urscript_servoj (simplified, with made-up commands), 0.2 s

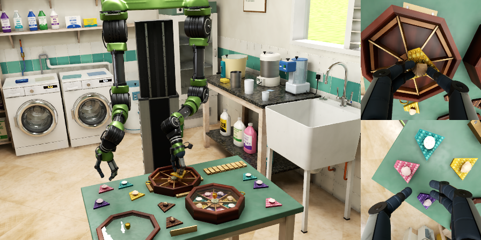R joints 7 2 84 -37 -104 -68, 431 -329 921, 0 0 -100, 54 84 0, 35, tips 0 -27 145, 12 25 147, -12 25 147. L joints -37 -3 87 -36 -64 -115, 429 29 903, 0 0 -100, 95 30 0, 22, tips 0 19 145, 12 -20 146, -12 -19 146. Torso joints 834. Base. Camera 2063 -218 1747, -93 15 -33, 17 98 -4
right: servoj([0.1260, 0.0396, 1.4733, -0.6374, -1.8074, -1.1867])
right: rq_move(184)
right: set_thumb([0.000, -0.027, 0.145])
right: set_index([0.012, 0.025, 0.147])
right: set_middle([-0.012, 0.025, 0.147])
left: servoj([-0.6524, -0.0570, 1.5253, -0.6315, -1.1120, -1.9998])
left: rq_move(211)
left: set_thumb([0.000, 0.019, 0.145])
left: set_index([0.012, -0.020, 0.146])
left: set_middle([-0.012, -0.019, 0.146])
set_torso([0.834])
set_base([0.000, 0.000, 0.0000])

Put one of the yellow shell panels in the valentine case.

right: rq_move(182)
right: set_index([0.012, 0.026, 0.147])
right: set_middle([-0.012, 0.026, 0.147])
left: servoj([-0.7506, -0.0020, 1.4621, -0.5400, -0.9660, -2.2237])
left: rq_move(242)
left: set_thumb([0.000, 0.015, 0.144])
left: set_index([0.012, -0.016, 0.145])
left: set_middle([-0.012, -0.015, 0.145])
set_base([0.000, 0.000, -0.0004])
